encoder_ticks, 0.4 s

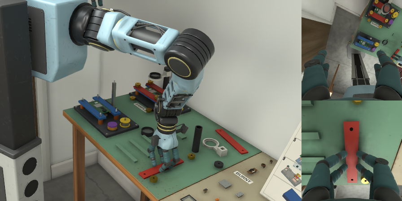R joints 59 104 -118 129 -130 42 -27, 189 -398 18, 1 0 -100, -38 -93 0, 19, tips 19 -17 131, 19 18 131, -19 18 131, -19 -18 131. L joints 128 36 -97 104 -57 97 -22, 397 107 438, 0 0 -100, 0 -100 0, 112, tips 19 66 131, 19 -66 131, -19 -66 131, -19 66 131. Torso joints 755. Base. Camera -737 -825 759, 79 42 -45, 50 -86 8
2714,3233,709,3517,566,2529,1745,19,19,-17,131,19,18,131,-19,18,131,-19,-18,131,3499,2461,939,3231,1397,3156,1796,112,19,66,131,19,-66,131,-19,-66,131,-19,66,131,755,0,0,2048

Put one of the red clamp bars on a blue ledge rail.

2713,3227,706,3511,564,2525,1748,0,19,-11,131,19,11,131,-19,11,131,-19,-11,132,3499,2459,939,3228,1398,3157,1796,112,19,66,131,19,-66,131,-19,-66,131,-19,66,131,755,0,0,2048
